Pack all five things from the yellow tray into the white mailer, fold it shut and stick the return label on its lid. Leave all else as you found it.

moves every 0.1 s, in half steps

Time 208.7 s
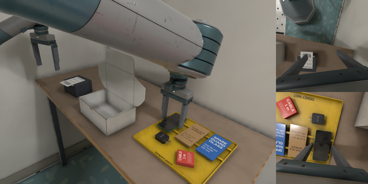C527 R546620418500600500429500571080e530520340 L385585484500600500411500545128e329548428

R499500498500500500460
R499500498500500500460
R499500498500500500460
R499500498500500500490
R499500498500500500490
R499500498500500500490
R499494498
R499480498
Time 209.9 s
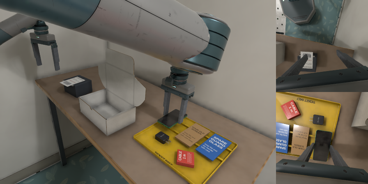C527 R546613418500600500429500571067e533517339 L385585484500600500411500545128e329548428

R497458499
hold
hold
hold
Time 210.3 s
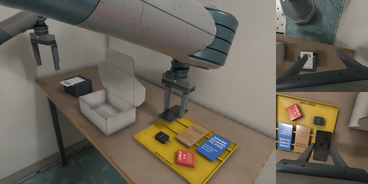C527 R546608418500600500429500571067e534514338 L385585484500600500411500545128e329548428

hold
hold
R487490480500508500500
R471482464500518500500
R452470438500530500500
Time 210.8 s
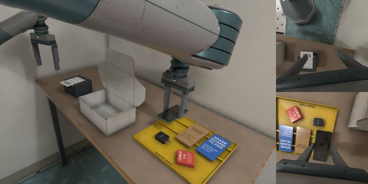C527 R544607416500600500432500573067e536513335 L385585484500600500411500545128e329548428

R436462421500538500500
R424458412500546500500
R415456413499550503500
R407456419499552503500
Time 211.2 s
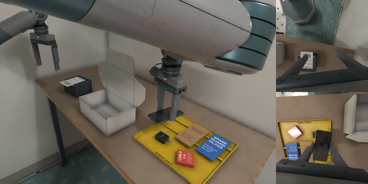C527 R534601404501600501450500587067e542510322 L385585484500600500411500545128e329548428

R400458427499552503500
R393464443499552503500
R389468461498552501500
R386476488498552501500
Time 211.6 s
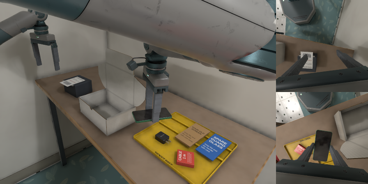C527 R518595394500600501477499597067e544510315 L385585484500600500411500545128e329548428

R385484511498552501500
R383494533499550503500
R384498546501550502500
R385500553500550500500
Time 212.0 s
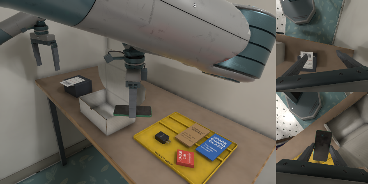C527 R500593397500600500504500600067e540514324 L385585484500600500411500545128e329548428

R384500555500552500500
R384500558500552500500
R387500561502552499500
R398502564503552501500
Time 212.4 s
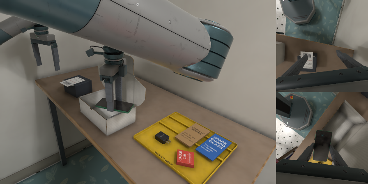C527 R482593406500600500532500595067e532520338 L385585484500600500411500545128e329548428

R413504569503552501500
R438510578501552502500
R463516585500550500500
R482536588500548500500
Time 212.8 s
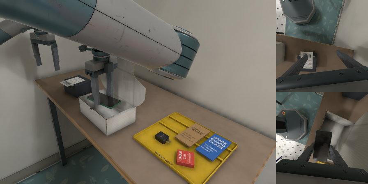C527 R471594418500600500558501582067e522525351 L385585484500600500411500545128e329548428

R494558584502542499500
R498588558502530499500
R501610534
R501612511
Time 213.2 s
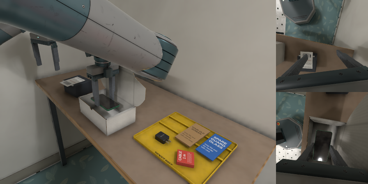C527 R470606429500600499572501569067e513530357 L385585484500600500411500545128e329548428

R503600501
R501578497
R501558497
R501536497
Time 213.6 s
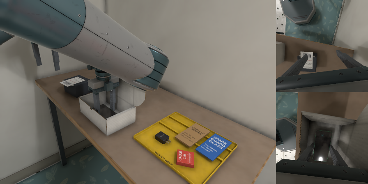C527 R470620430500600500573500569067e509536356 L385585484500600500411500545128e329548428

hold
hold
hold
hold
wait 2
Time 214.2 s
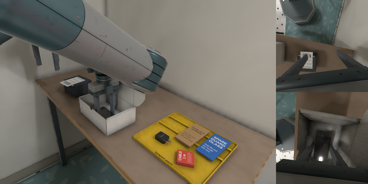C527 R470622430500600500573500569067e508537356 L385585484500600500411500545128e329548428

hold
R502500499
hold
R502500499500502500500
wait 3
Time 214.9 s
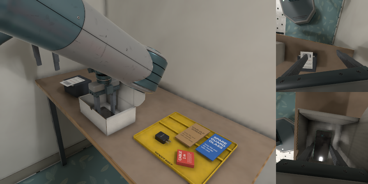C527 R470622430500600500573500568067e508537356 L385585484500600500411500545128e329548428

R499502498500500500512
hold
hold
hold
R499488498
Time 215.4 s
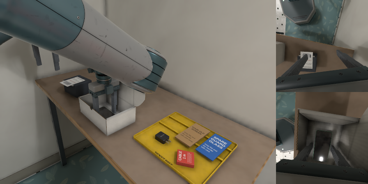C527 R470622430500600500573500568079e508537356 L385585484500600500411500545128e329548428

R498466497
R498434497
R498406497
R504390486500496500497
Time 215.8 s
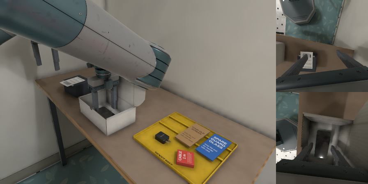C527 R470614430500600500573500568079e511533356 L385585484500600500411500545128e329548428

R509384472500490500500
R521404443500482500500
R533434411498472501500
R547464387498462501500
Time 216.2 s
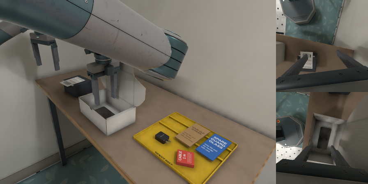C527 R473598423500600501567499574076e520526352 L385585484500600500411500545128e329548428

R557482377498456501500
R572492379498454501500
R586498391498452501500
R600504405498452501500
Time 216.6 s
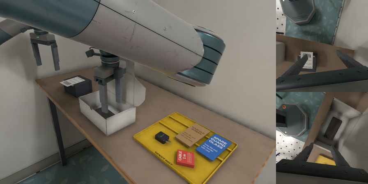C527 R483595405500600501548499588076e532522335 L385585484500600500411500545128e329548428

R614510421497452499500
R622516436497452499500
R629520449499452498500
R634522457500452500500
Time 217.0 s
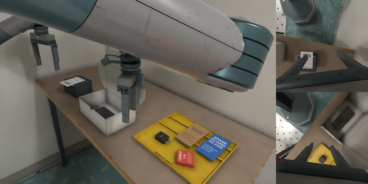C527 R502597394500600500523500597076e540516320 L385585484500600500411500545128e329548428

R634524462500452500500
R635524463500450500500
R636524465500450500500
R636524468502450499500
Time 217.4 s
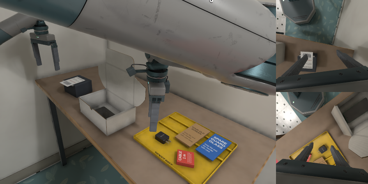C527 R523601389499600500496500600076e544512309 L385585484500600500411500545128e329548428

R637522470502452499500
R638522476501452497500
R638520480501452497500
R639518487501452497500
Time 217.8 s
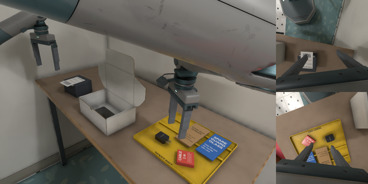C527 R545605385499600500470500595076e546510304 L385585484500600500411500545128e329548428

R640518488501452497500
R636516489499452498500
R629516490499454498500
R614514491501460497500
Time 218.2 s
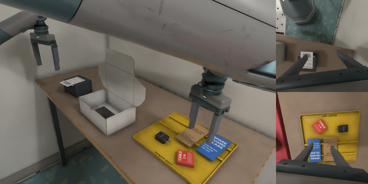C527 R567607383499600500446500584076e545510307 L385585484500600500411500545128e329548428

R592512492501468497500
R563508494501478497500
hold
hold
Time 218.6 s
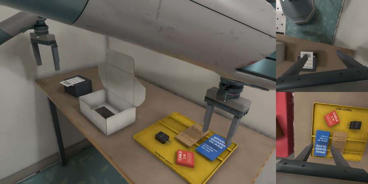C527 R579609382499600500435500576076e544511311 L385585484500600500411500545128e329548428

hold
R499500498500498500500
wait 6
R497500499
hold
hold
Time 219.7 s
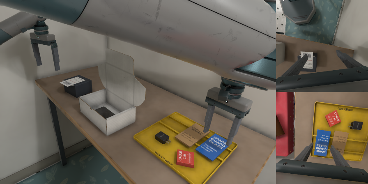C527 R580609382500600500434500575076e544511312 L385585484500600500411500545128e329548428

R497518502
R497534502499502498500
R497548502
R500548500
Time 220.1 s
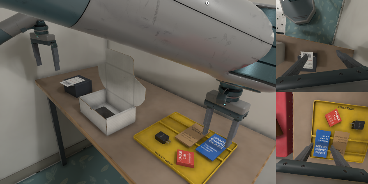C527 R580613383500600500434500575076e543513313 L385585484500600500411500545128e329548428

R497544499
R499538498502500499500
R499526498
hold
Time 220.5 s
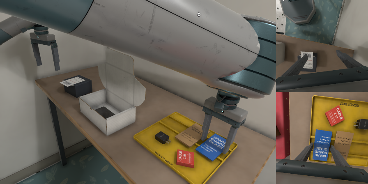C527 R580619383500600500434500575076e542517315 L385585484500600500411500545128e329548428

hold
hold
R497500499500500500460
R497500499500500500460
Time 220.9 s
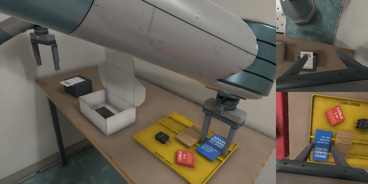C527 R580620383500600500434500575071e541517316 L385585484500600500411500545128e329548428

R497500499500500500460
R499500498500500500490
R499500498500500500490
R499500498500500500490
R499498498
R499488498
R499474498
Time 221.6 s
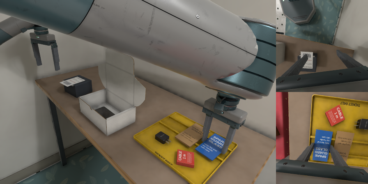C527 R580619383500600500434500575069e541517316 L385585484500600500411500545128e329548428

R497460499
R497450499e515466489
R499450498
R499456498
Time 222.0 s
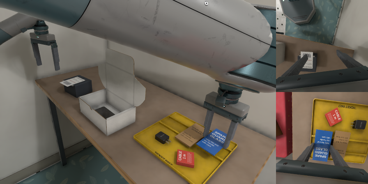C527 R580613383500600500434500575069e544512313 L385585484500600500411500545128e329548428

R497470499
hold
hold
hold
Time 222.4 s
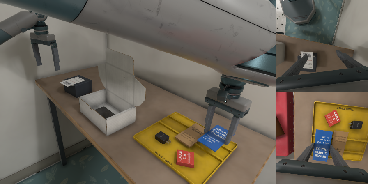C527 R580609383500600500434500575069e544510312 L385585484500600500411500545128e329548428

hold
R473496497500510500500
R447490495500518500500
R412484490500530500500
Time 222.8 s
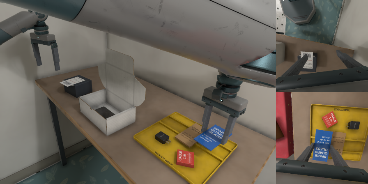C527 R575608383500600500439500579069e545510310 L385585484500600500411500545128e329548428

R387478485500538500500
R367476483500546500500
R358474483501548502500
R353476486501550502500
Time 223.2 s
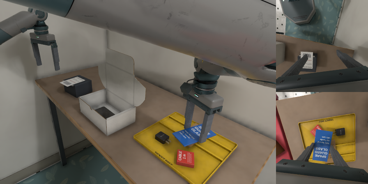C527 R555604380501600500459500591069e547507302 L385585484500600500411500545128e329548428

R351476491499550503500
R350480501499552503500
R350482510499552503500
R350486519501550502500
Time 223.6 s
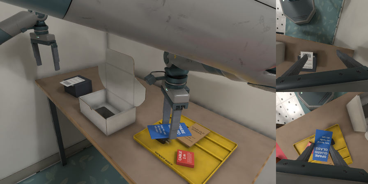C527 R532601381501600500486500599069e547508300 L385585484500600500411500545128e329548428

R352488525501550502500
R353490532501550502500
R357490539500552500500e477536577
R361490550498552501500e471536592
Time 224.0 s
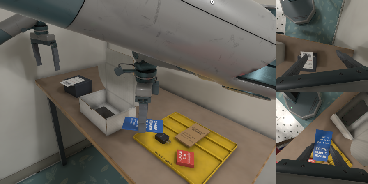C527 R509599386501600500514500599069e544513309 L385585484500600500411500545128e329548428

R365488562498552501500
R370488570500550500500
R375490579500550500500
R386492591501550502500
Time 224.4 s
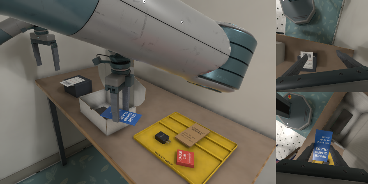C527 R489598397500600499541501591069e537520326 L385585484500600500411500545128e329548428

R396492601501548502500
R413494615503546501500
R428498625502544499500
R441510629502542499500
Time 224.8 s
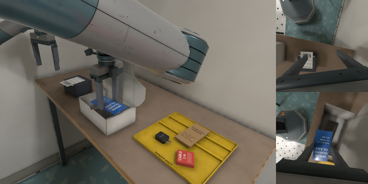C527 R476597415500600499563501578069e526525344 L385585484500600500411500545128e329548428

R451528621502536499500
R466564590502526499500
R481594552
R493604520
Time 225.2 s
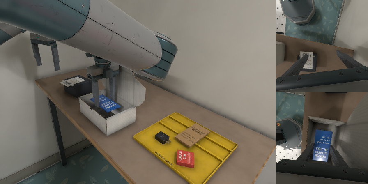C527 R470607429500600498573501568069e513529357 L385585484500600500411500545128e329548428

R500596504
R502578499
R501560497
R501538497
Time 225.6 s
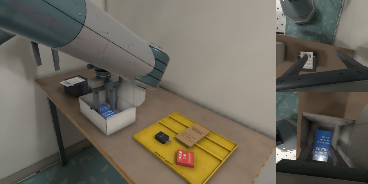C527 R470619430500600499573501568069e509535357 L385585484500600500411500545128e329548428

hold
hold
hold
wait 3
R501502497500502500500
